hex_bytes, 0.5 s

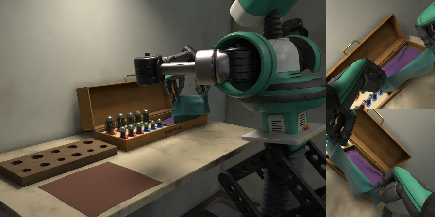R 200 270 1587, -1 100 -1, -87 0 50, 0, tips 16 33 124, 22 48 125, 3 48 126, -12 47 122, -28 49 110. L 67 251 1445, 3 100 4, 64 1 -77, 0, tips 16 -45 122, 27 -52 126, 4 -52 125, -12 -47 122, -27 -49 109. Base. Camera 1209, 0 21 98, 100 -2 0

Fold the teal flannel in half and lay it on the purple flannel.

85C5AA81A7FC7FA807FFF800800800800800800800800800800800800800800800895A4F776800800800FFF800800800800800800800800800800800800800800800800800800
